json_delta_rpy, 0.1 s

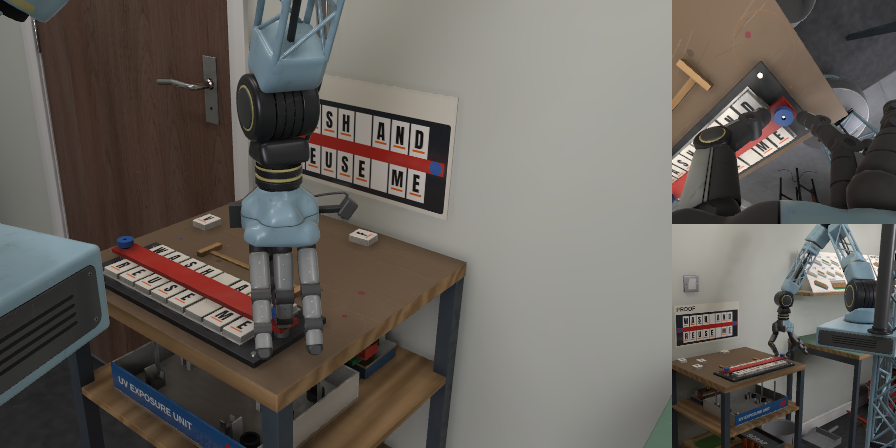R 499 -120 58, 0 -1 -100, -86 -52 1, 34, tips 0 -30 176, 30 125 157, 0 28 178, -30 122 160. Base. Camera -215 -483 524, 85 34 -40, 38 -92 2

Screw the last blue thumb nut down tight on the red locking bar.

{"arm": {"position": {"x": 0.1, "y": -0.1, "z": 0.4}, "grip": 0.19, "thumb": {"thumb_x": 0.0, "thumb_y": 2.6, "thumb_z": 0.0}, "middle": {"middle_x": 0.0, "middle_y": -2.0, "middle_z": 0.0}, "ring": {"ring_x": 0.0, "ring_y": -1.3, "ring_z": 1.2}}}
